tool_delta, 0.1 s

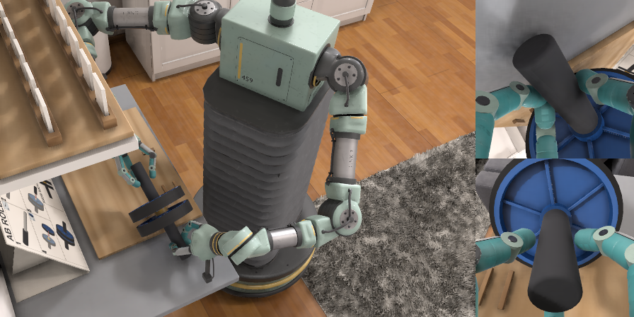R -166 1140 867, 54 51 -66, -83 43 -35, 38, tips 0 -27 145, 24 15 146, -23 12 146. L -53 1240 738, -66 63 41, -65 -19 -74, 21, tips 0 28 147, 7 -12 141, -3 -12 140. Base. Camera 2026, 6 76 64, 100 -8 0

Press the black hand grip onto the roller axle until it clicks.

R501499444498500500534t500483501i514508501m486508501 L496500499500503501485t500467483i481521482m516520484 B500500500
